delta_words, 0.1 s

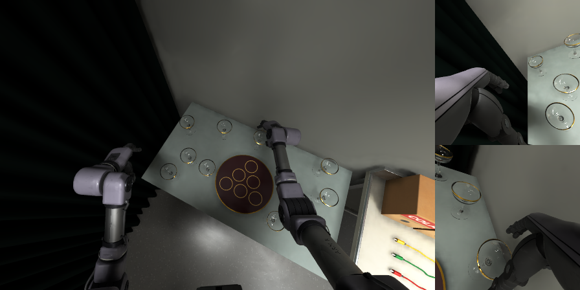R 256 854 390, 0 100 -1, -30 0 95, 96, tips 15 -12 123, 26 105 124, 5 106 125, -11 40 66, -27 37 60. L -333 673 185, -1 100 0, 5 0 -100, 96, tips 15 12 123, 26 -105 124, 5 -106 125, -11 -40 66, -27 -37 60. Base. Head -3 69. Camera 1011, 0 93 36, 100 0 0

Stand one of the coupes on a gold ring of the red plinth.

R left 3 down 18 away 12 ccw 1t500500500r500500500l500500500 L right 0 tipaway 0t500500500m500500500r500500500l500500500 E500500
